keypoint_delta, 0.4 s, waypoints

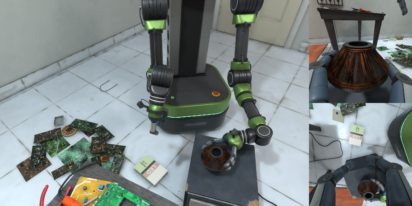R -4 657 587, 5 99 10, 39 -11 91, 28, tips 0 -23 145, 12 22 147, -12 22 146. L 241 779 526, -79 18 -58, -58 8 81, 115, tips 0 65 147, 12 -63 149, -12 -71 147. Camera 1063, -2 66 75, 100 3 0

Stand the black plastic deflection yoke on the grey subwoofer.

R500500500502500504498501496t500500500i500500500m500499500 L538541509515508466513508503t500470503i500523503m500531506
